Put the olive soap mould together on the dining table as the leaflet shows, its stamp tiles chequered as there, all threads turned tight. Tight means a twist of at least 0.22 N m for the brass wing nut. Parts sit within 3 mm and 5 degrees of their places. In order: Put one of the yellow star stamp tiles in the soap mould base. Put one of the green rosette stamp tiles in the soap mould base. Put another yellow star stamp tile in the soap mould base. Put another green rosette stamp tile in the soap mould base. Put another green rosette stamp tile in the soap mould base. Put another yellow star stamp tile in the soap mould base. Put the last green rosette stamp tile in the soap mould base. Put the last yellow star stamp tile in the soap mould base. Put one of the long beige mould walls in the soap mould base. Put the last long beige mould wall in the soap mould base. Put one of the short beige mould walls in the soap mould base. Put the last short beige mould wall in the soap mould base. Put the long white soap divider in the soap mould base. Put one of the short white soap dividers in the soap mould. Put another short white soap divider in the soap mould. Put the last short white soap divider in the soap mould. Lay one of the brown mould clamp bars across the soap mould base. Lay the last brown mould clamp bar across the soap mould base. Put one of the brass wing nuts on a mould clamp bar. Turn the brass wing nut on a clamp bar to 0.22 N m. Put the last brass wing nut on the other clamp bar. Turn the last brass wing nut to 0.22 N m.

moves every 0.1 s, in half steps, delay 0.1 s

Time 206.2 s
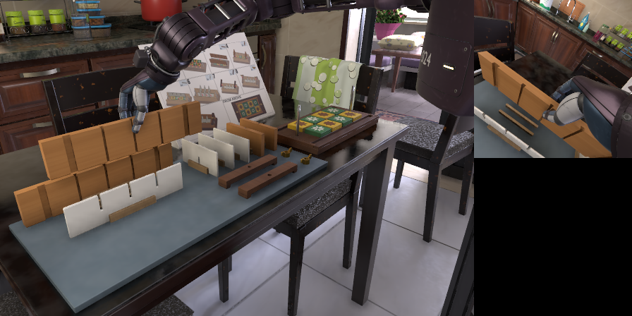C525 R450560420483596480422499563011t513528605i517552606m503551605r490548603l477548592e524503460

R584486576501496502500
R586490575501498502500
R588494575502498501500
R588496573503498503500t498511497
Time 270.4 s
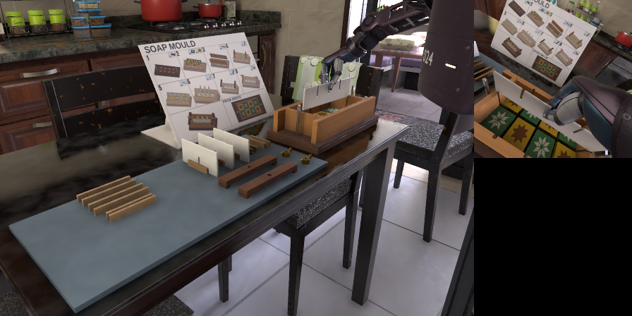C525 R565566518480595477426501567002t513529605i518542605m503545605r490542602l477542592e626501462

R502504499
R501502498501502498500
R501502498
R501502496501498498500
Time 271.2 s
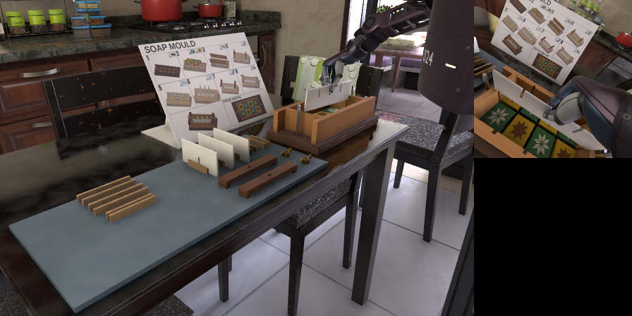C525 R566568518482596478425501566002t513529605i518542605m503545605r490542602l477542592e626501462

R493502496501502498500
hold
hold
hold
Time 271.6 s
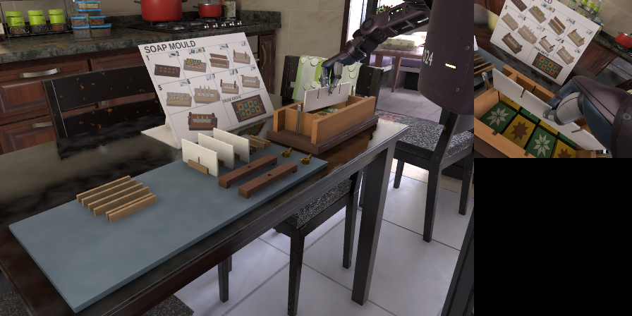C525 R565569518483596479426501567002t513529605i518542605m503545605r490542602l477542592e626500462

hold
hold
hold
R497490497
R497482497
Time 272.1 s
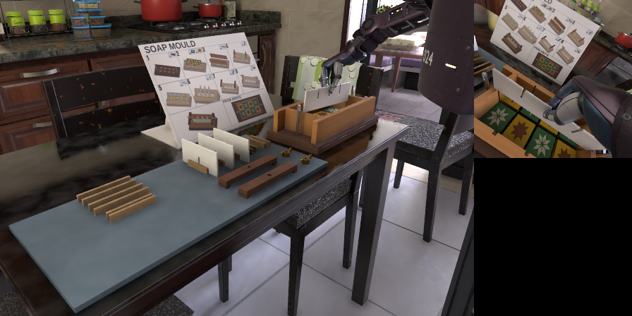C525 R565569518483596479426501567002t513529605i518542605m503545605r490542602l477542592e626500462

R499480496501502498500
R499480496503502495500
R497482497503502495500
R497488497503502497500
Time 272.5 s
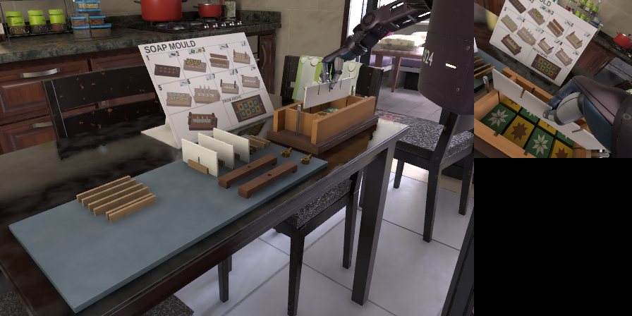C525 R566564518485597481427502568002t513529605i518542605m503545605r490542602l477542592e626495462

R497492497
R499494498
hold
hold
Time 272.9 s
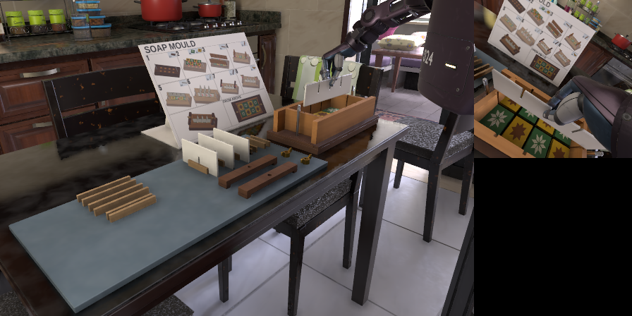C525 R566563517485597482427502568002t513529605i518542605m503545605r490542602l477542592e627494462

hold
R497502497499502498500
R498504499498502499500
R498508499
R498510499
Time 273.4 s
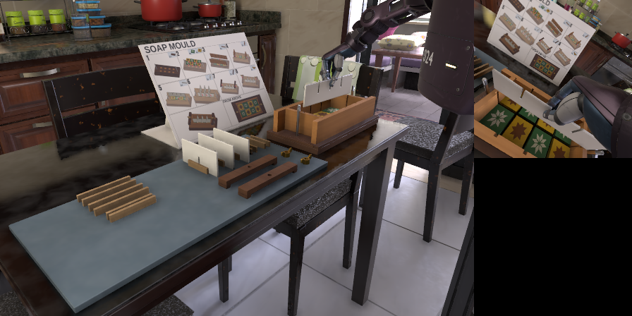C525 R566564517486597481428503569002t513529605i518542605m503545605r490542602l477542592e626493462

R498506499
R496504501500498500500
R496504501
R496502499
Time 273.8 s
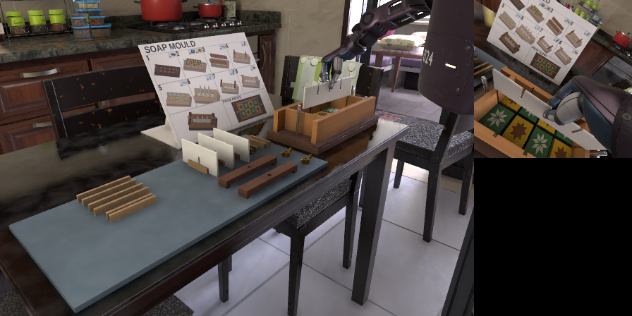C525 R565566518485597481427503568002t513529605i518542606m503545605r490542602l477542592e625496463

R496502501500498500500
R498502501
R501504502
R502504499501502498500
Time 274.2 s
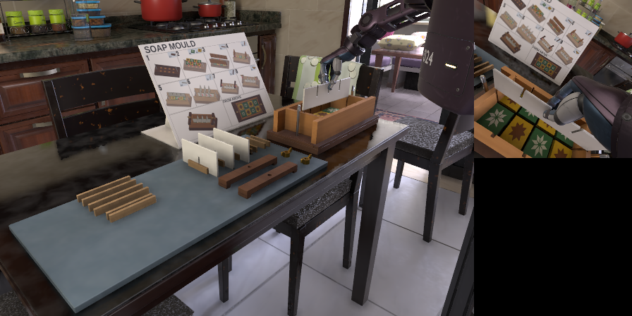C525 R565566518486597480426503568002t513529605i518543606m503545605r490542602l477542592e625497463

R501502498
R501502496501500498500
R501502496502498499500
R501502496502498499500
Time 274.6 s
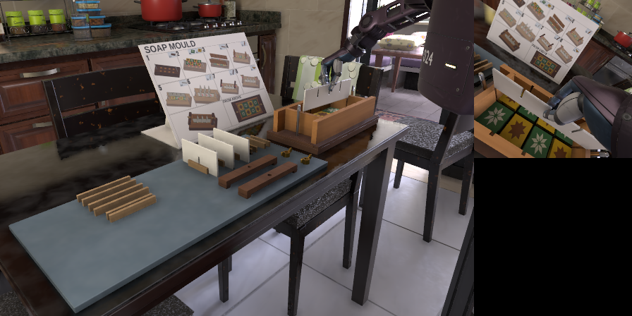C525 R566567518487597481427503568002t513529605i518543606m503545605r490542602l477542592e625497463

R499502496501498498500
R499502496501498498500
R494502495501500498500
R493502496501502498500
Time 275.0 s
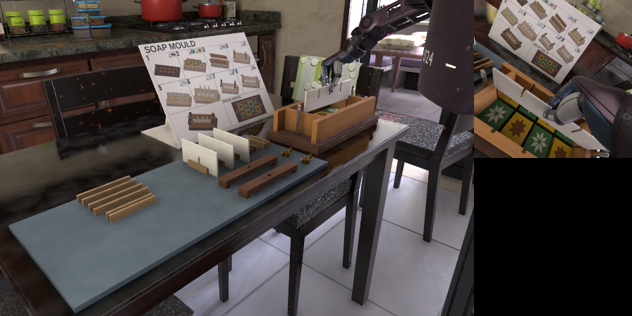C525 R566568518488598482426503567002t513529605i518543606m503545605r490542602l477542592e625496463

hold
hold
R497498497
hold
R497500497t502508497i499497498
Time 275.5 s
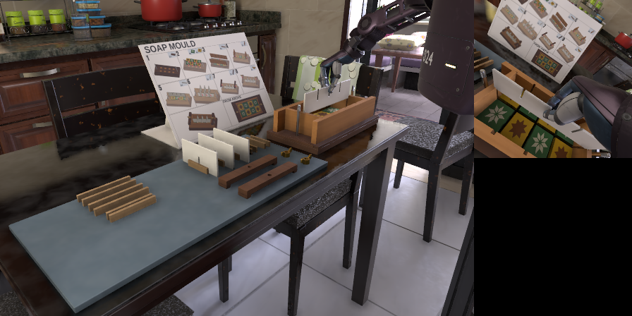C525 R565569518488598482426503568002t513529605i518543606m503545605r490542602l477542592e625495464

R499508498502500499500t503518493i499492496m500497499r500498499
R499518498t504527487i499486493m501494497r500497499
R498528499t504530484i499485491m501494496r501496498
R497536497t504531484i499483491m500493497l501497499
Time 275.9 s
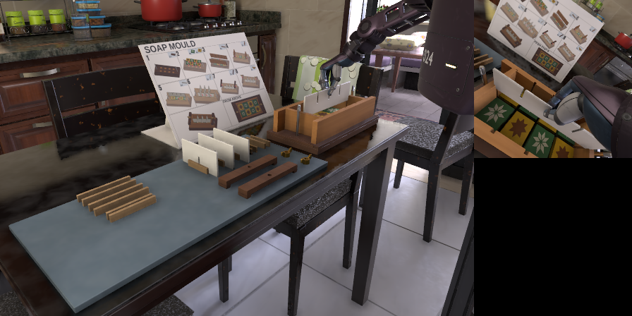C525 R565572518489598483426503567000t513532604i516543605m504543604r489542602l476542592e624498464

R499538498i499481491r501495498e490522507
R499536498m500493497r500496498
R498530499
R497520497t503523490i498486494m501495498
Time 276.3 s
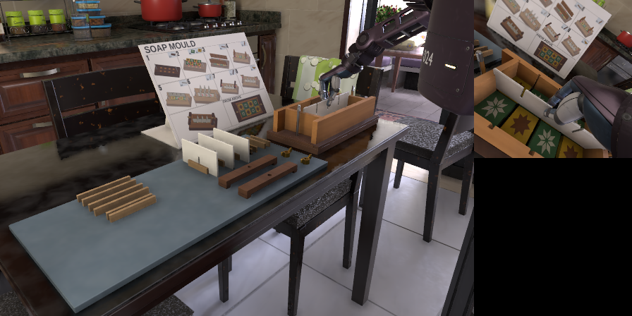C525 R565580518489598483426503567000t513531604i518542605m503542604r489542602l476541592e623501465

R498510499t501509497i499495498m500498499r501499500l500499500
Rt500499500i500502500m500501500r500501500l500501500
Rt500498499i499504500m499504500r500504500l500504500
Rt500496499i500506500m499506500l500505500
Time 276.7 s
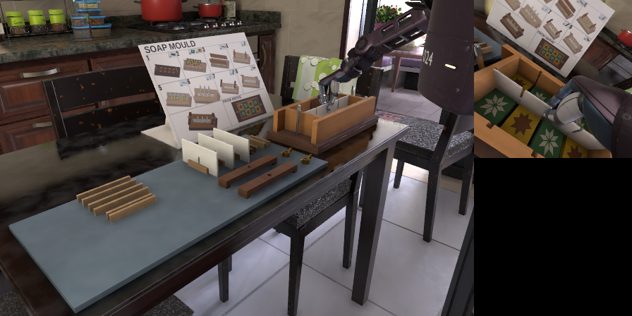C525 R565582518489598483426503567002t513528605i518542605m503543604r490542602l476541592e622504465

Rt500494499i500513500m500510500r501507500l499517501
Rm501508501r500508500l500513500
Rt499499501i500507500r500508500l501508499
hold
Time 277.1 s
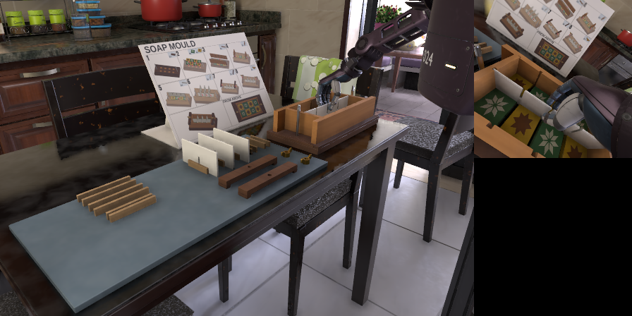C525 R565582518489598483426503568018t513523604i518554605m503553605r490552602l477556592e622503465

hold
R499486496
R499472498t500501500
R499458498
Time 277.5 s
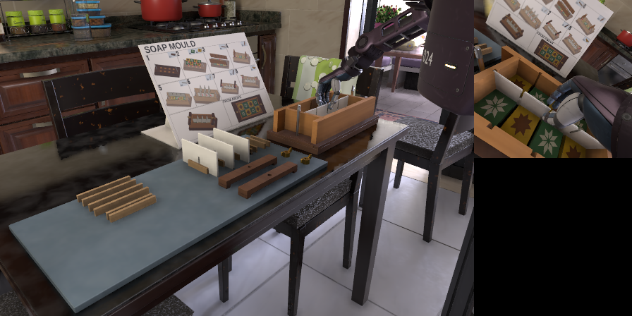C525 R565579518489598483426503568017t513525605i518554606m503553605r490554602l477556592e623501465

R497448497
R497442497
R498440499
R498452499
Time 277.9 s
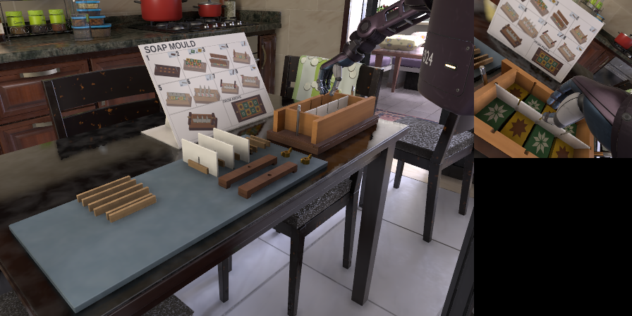C525 R565569518489598483426503568016t513525605i518554606m503553605r490554602l477556592e624495464

R497470497
R497486497
R499494498
hold
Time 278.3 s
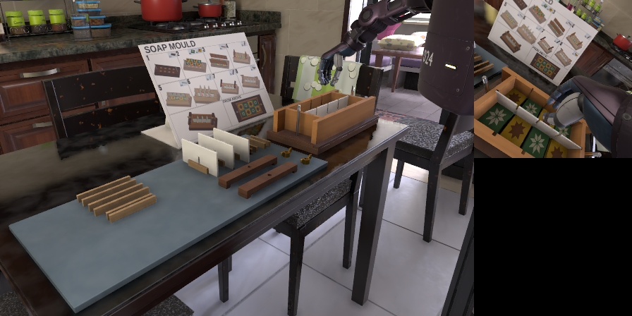C525 R565563518489598483426503568016t513525605i518554606m503553605r490554602l477556592e625491463

hold
hold
B495496505
B487488513
B478479521
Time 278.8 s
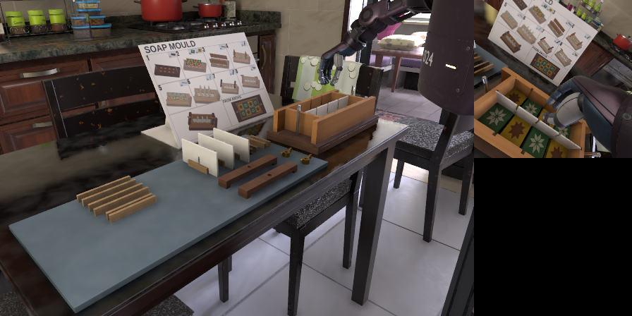C525 R565563518489598483426503567016t513525605i518554606m503553605r490554602l477556592e626492466

B471472528
B464466535
B459461541
B456457544
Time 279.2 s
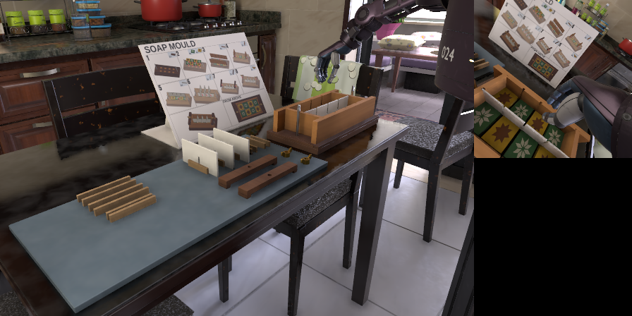C525 R565563527490598482421503561016t513525605i518554606m503553605r490554602l477556592e629492477

B456456545
B456456545
B458458542
B461463538
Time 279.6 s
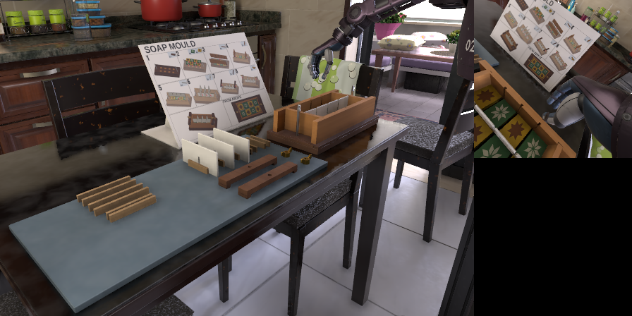C525 R562563542493598481412503548016t513525605i518554606m503553605r490554602l477556592e633491506

B467469533
B474475526
B483483517
B491492509
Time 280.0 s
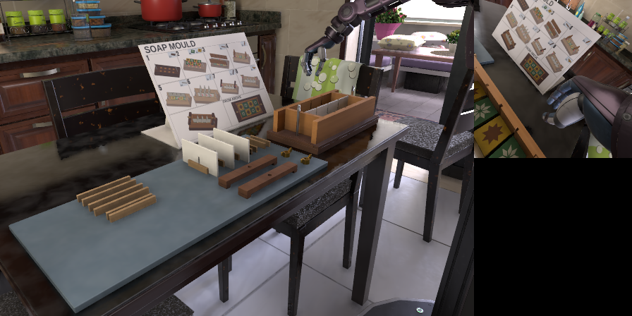C525 R559563551495598480408503540016t513525605i518554606m503553605r490554602l477556592e634491520

hold
hold
R499498496
hold
